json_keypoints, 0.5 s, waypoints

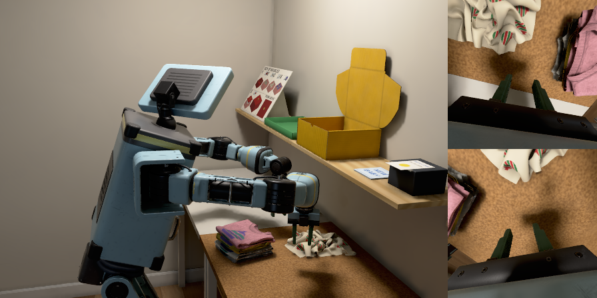R 538 -161 918, -1 -1 -100, 92 -40 0, 43. L 556 118 910, 0 -2 -100, -100 -6 1, 43. Base. Camera -94 -1472 1636, 24 94 -25, 97 -24 1
{"right": {"points": [539.1, -159.5, 1038.0, 509.5, -148.1, 918.0, 567.4, -173.0, 917.9]}, "left": {"points": [557.1, 120.4, 1030.2, 525.0, 116.0, 910.5, 587.9, 119.9, 910.1]}, "base": [0.0, 0.0, 0.000]}

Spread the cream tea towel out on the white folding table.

{"right": {"points": [570.9, -146.4, 1005.9, 540.9, -147.2, 885.9, 600.9, -146.9, 885.9]}, "left": {"points": [572.7, 108.6, 1006.5, 542.1, 108.5, 886.6, 602.2, 108.2, 886.4]}}
